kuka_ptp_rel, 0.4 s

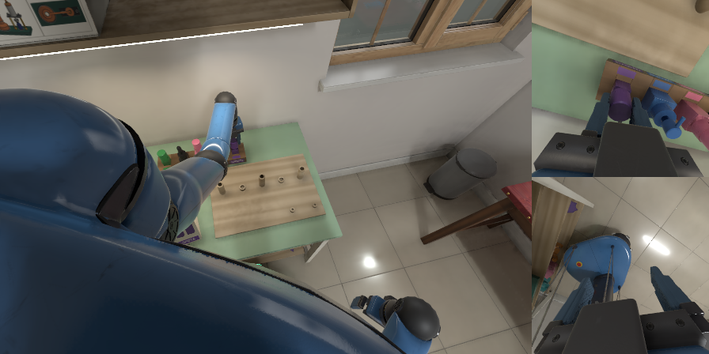R joints 7 -33 136 0 -103 -2, 230 -236 131, 0 0 -100, -8 -100 0, 94. L joints 28 37 50 0 -87 -158, 576 482 104, 0 -1 -100, -78 63 0, 35. Torso joints 731. Base. Head 30 59. Camera 88 33 891, 44 26 -86, 50 -87 0

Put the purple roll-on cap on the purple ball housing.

R: PTP_REL {A1 0.21, A2 -0.08, A3 0.03, A4 0.03, A5 0.07, A6 -0.21}
L: PTP_REL {A1 -0.08, A2 -0.15, A3 0.34, A4 -0.10, A5 -0.11, A6 -7.52}
L: GRIP(49.9)
